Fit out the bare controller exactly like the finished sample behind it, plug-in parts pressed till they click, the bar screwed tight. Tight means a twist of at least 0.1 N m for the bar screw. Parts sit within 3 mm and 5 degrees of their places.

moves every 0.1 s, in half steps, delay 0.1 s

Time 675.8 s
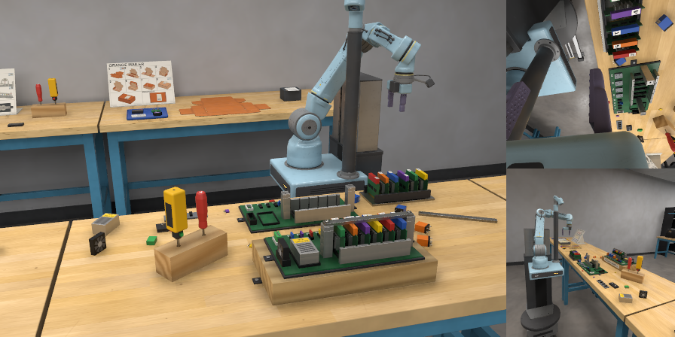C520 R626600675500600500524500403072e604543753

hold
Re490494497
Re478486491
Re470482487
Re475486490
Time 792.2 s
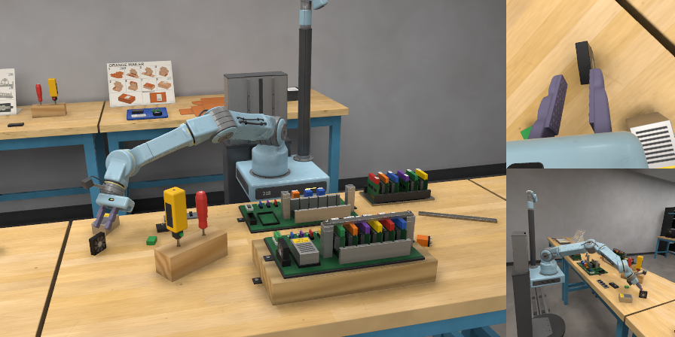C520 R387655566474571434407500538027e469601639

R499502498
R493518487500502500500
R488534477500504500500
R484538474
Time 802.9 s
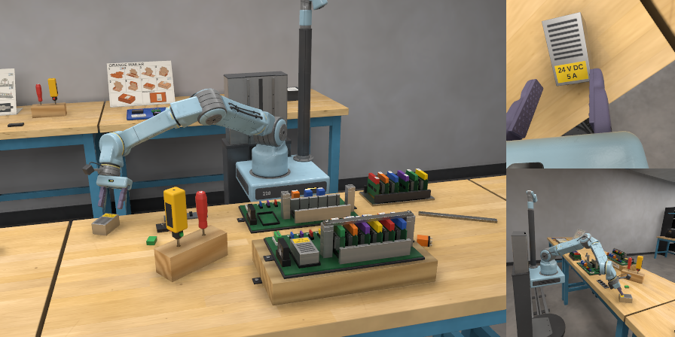C520 R378657606486582444403500525056e461588649

R495532480
R493532481
R495526485
R498522488
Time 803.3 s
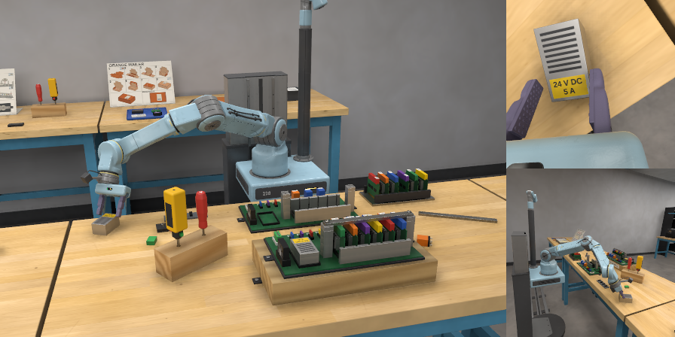C520 R377663602485582445403500526056e459593647

R502512493
R503506497
hold
hold
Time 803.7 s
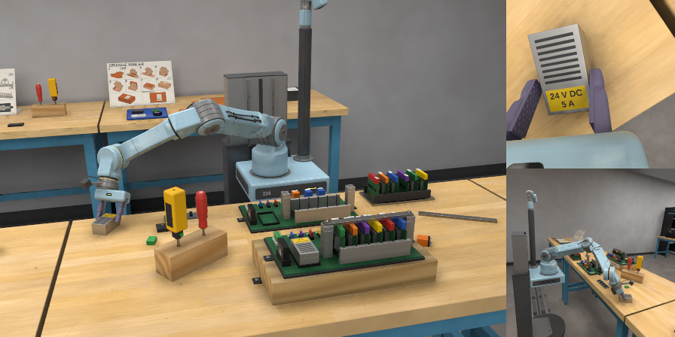C520 R377666600485582445403500526056e459596647

R502500499500500500460
R502500499500500500460
R500500500500500500460
R500500500500500500460
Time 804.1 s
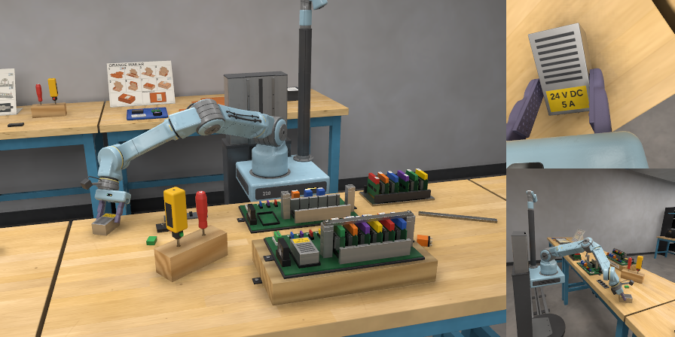C520 R377666600485582445403500526052e459596646

R500500500500500500490
R500500500500500500490
R500500500500500500490
hold
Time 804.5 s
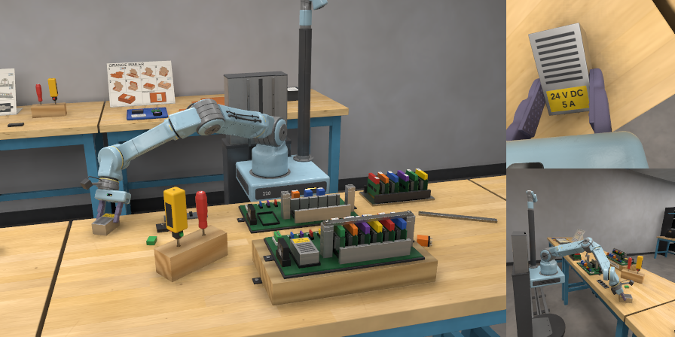C520 R377666600485582445403500526047e459596646

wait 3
R500474500
R500448500
R504428501
R509428501
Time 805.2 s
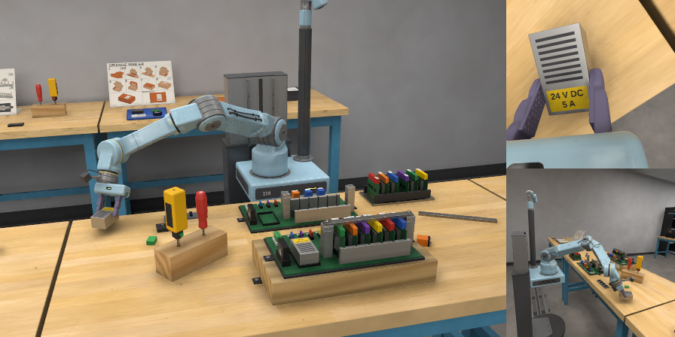C520 R377659600485582445403500526047e460593647

R528440501499498498500e530462500
R550460504500494500500e543458496
R577476503500490500500
R597484504500490500500
